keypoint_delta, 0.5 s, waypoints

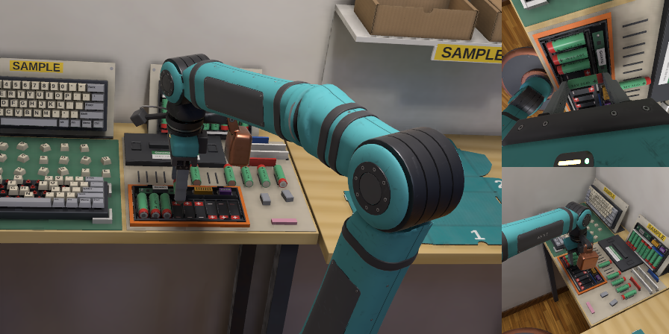R -35 866 1363, 0 100 1, -15 -1 99, 64. Camera 917, 6 51 86, 99 -12 0

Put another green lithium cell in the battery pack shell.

R501511483498499508501500489
